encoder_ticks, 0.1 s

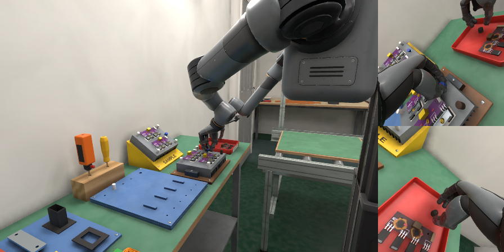R joints 42 76 -94 72 -2 4 102, 557 -470 40, -1 1 -100, 100 8 -1, 32, tips 17 23 124, 26 71 125, 6 70 124, -13 40 65. L joints 70 -6 -87 52 -146 56 -102, 487 -233 54, 2 0 -100, -96 26 -2, 6, tips 15 -35 123, 24 -56 124, 6 -58 123, -14 -42 56. Torso joints 807. Base. Camera 39 664 414, 51 -82 -24, -85 -52 -2
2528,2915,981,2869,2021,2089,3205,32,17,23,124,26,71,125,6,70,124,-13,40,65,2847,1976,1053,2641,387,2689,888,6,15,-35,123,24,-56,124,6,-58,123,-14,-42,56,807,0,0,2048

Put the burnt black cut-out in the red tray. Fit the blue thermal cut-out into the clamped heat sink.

2539,3005,970,2967,2010,2084,3215,32,16,23,124,26,70,125,6,71,125,-13,40,66,2835,1972,1046,2629,386,2677,887,0,22,-73,102,22,-38,115,6,-40,114,-13,-42,56,806,0,0,2048
